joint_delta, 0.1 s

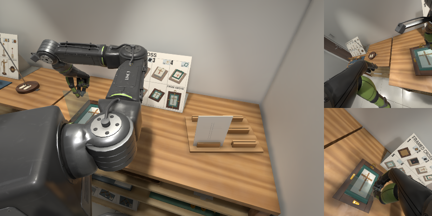R joints 95 23 -88 92 73 -101 100, 509 -88 183, -23 10 -97, 79 -56 -24, 0, tips 14 39 124, 24 51 125, 7 53 125, -10 43 56, -22 42 51. L joints 101 49 -70 120 75 -98 67, 446 172 313, 0 0 -100, -100 0 0, 96, tips 15 12 123, 21 -106 124, 4 -106 125, -13 -107 122, -28 -104 102. Torso joints 347. Base. Camera -201 -248 630, 72 -24 -65, -31 -95 0

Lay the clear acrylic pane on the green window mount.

R486541507561489522531501t502513495i498493497m500496498r500500500l501500501 L500500500499500500499500 B500500500
